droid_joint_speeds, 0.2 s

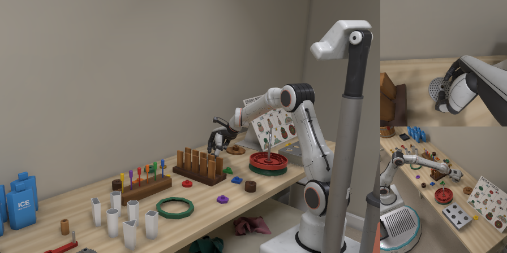R joints 18 28 92 19 24 -8, 781 -143 32, 17 31 -94, 87 -49 0, 21, tips 23 36 155, 24 95 155, 9 62 103, -14 57 92, -30 55 83. Torso joints 320. Base. Camera -536 1112 734, 73 -62 -29, -64 -77 2

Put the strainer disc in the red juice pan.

[0.00, 0.01, -0.01, 0.00, 0.00, 0.00, 0.81, -0.001, -0.015, 0.002, -0.003, 0.022, 0.007, 0.000, 0.000, 0.012, 0.000, 0.000, 0.013, 0.002, -0.001, 0.006, 0.000, 0.000, 0.000, 0.00]
